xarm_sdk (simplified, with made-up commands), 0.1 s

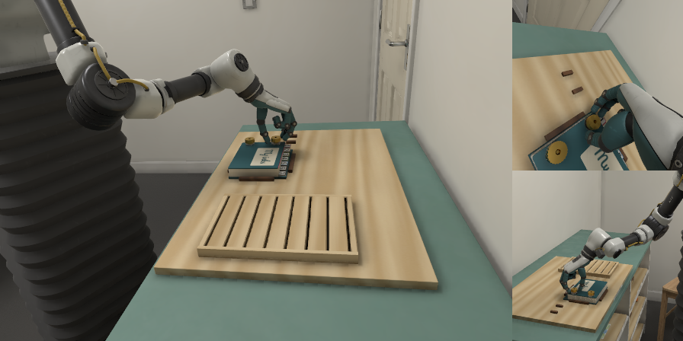R 383 -441 66, 0 -1 -100, 87 -50 0, 32, tips 15 23 125, 24 70 125, 6 70 125, -10 40 63, -22 41 57. Base. Camera -333 -1018 404, 67 61 -43, 64 -76 -9
arm.set_servo_cartesian([383.1, -441.2, 66.4, 179.9, 0.5, 60.0])
arm.set_gripper_position(280)
arm.move_thumb(15.0, 23.3, 124.8)
arm.move_index(24.1, 69.9, 125.1)
arm.move_middle(6.1, 69.8, 125.1)
arm.move_ring(-9.9, 40.1, 62.7)
arm.move_little(-22.2, 40.8, 56.8)
base.move(0.0, 0.0, 0.0)

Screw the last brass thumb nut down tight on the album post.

arm.set_servo_cartesian([383.5, -440.7, 67.1, 180.1, 0.0, 83.8])
arm.set_gripper_position(279)
arm.move_thumb(14.8, 23.2, 124.8)
arm.move_index(24.1, 69.5, 125.2)
arm.move_middle(6.0, 69.2, 125.1)
arm.move_ring(-9.9, 40.3, 64.4)
arm.move_little(-21.3, 40.5, 58.2)
base.move(0.1, 0.0, 0.0)
